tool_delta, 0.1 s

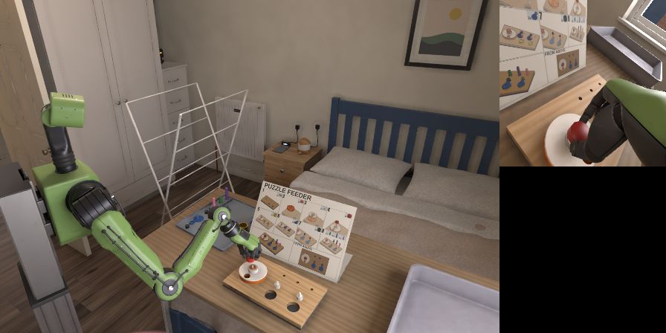R -14 892 1043, 2 100 10, 97 1 -26, 17, tips 15 25 124, 16 69 125, 6 45 62, -11 43 56. Base. Camera 995, -1 44 90, 100 2 0

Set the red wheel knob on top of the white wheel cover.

R490510502499499505485t502516496i502485496m500500500r500500500 B500500500
